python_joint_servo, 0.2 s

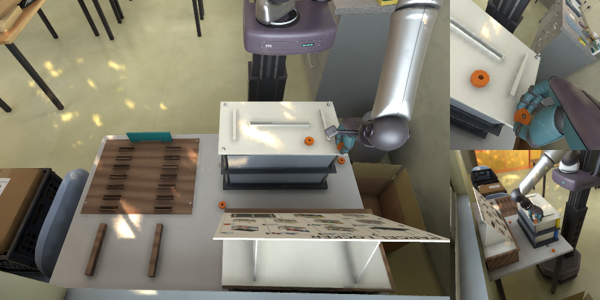R joints -46 67 -36 85 -133 -81 -4, 414 186 257, 0 0 -100, -100 7 0, 19, tips 16 30 124, 24 63 125, 6 65 125, -10 43 56, -22 42 51. Torso joints 929. Base. Camera 887 -115 917, -57 -7 -82, -3 100 -6
arm.servo_j([-0.804, 1.171, -0.624, 1.485, -2.325, -1.420, -0.072])
arm.gripper.move(0.019)
arm.move_thumb(0.016, 0.030, 0.124)
arm.move_index(0.024, 0.063, 0.125)
arm.move_middle(0.006, 0.065, 0.125)
arm.move_ring(-0.010, 0.043, 0.056)
arm.move_little(-0.022, 0.042, 0.051)
torso.move(0.929)
base.move(0.000, 0.000, 0.000)

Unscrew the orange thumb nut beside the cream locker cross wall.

arm.servo_j([-0.947, 1.194, -0.648, 1.453, -2.580, -1.382, -0.404])
arm.gripper.move(0.004)
arm.move_thumb(0.014, 0.048, 0.118)
arm.move_index(0.023, 0.056, 0.123)
arm.move_middle(0.006, 0.056, 0.122)
arm.move_ring(-0.011, 0.042, 0.056)
